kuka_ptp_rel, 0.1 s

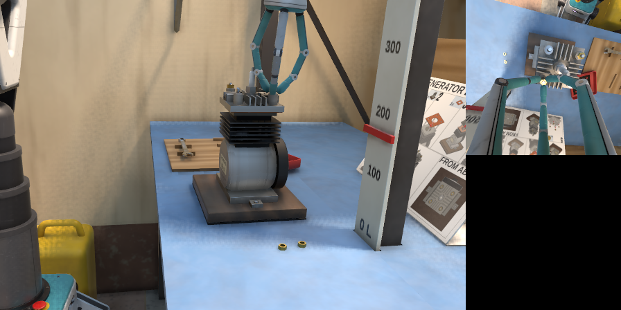R joints 104 42 -91 69 -81 99 133, 626 -228 1012, -6 5 -100, 24 97 3, 13, tips 0 -13 199, 11 6 199, -12 7 199. Torso joints 311. Camera 443 -1052 1121, 13 95 -29, 99 -12 5

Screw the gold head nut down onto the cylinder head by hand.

PTP_REL {A1 0.05, A2 0.15, A3 0.14, A4 0.27, A5 -0.12, A6 -0.08, A7 -1.82}
GRIP(14.4)
